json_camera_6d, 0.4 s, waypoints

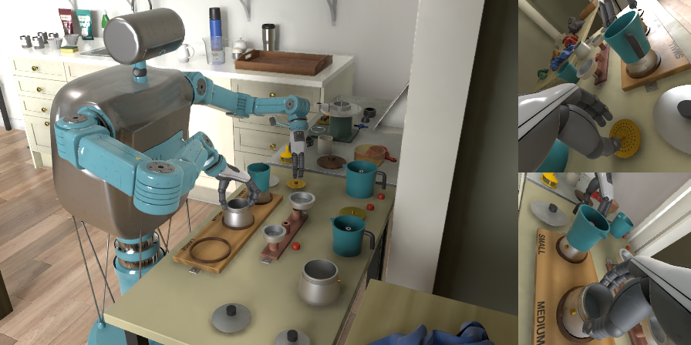R -61 88 1342, 3 90 44, 94 -17 29, 60, tips 15 9 124, 24 84 125, 6 84 125. L 125 -3 1570, 2 90 43, -8 -43 90, 29, tips 15 -25 124, 23 -69 125, 6 -69 125. Base. Camera 740, -2 -90 -44
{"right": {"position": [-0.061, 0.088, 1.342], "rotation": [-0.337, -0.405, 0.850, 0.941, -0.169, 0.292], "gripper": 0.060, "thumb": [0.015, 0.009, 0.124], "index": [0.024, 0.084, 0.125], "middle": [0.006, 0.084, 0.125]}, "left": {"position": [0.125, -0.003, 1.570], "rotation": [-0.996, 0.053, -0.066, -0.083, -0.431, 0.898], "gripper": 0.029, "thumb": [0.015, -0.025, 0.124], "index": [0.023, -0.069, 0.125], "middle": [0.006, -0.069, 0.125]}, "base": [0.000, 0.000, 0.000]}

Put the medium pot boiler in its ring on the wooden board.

{"right": {"position": [-0.062, 0.083, 1.340], "rotation": [-0.337, -0.398, 0.853, 0.941, -0.164, 0.295], "gripper": 0.068, "thumb": [0.015, 0.003, 0.124], "index": [0.024, 0.089, 0.125], "middle": [0.006, 0.090, 0.125]}, "left": {"position": [0.125, -0.003, 1.570], "rotation": [-0.996, 0.053, -0.066, -0.083, -0.431, 0.899], "gripper": 0.029, "thumb": [0.015, -0.025, 0.124], "index": [0.023, -0.069, 0.125], "middle": [0.006, -0.068, 0.125]}, "base": [0.000, 0.000, 0.000]}
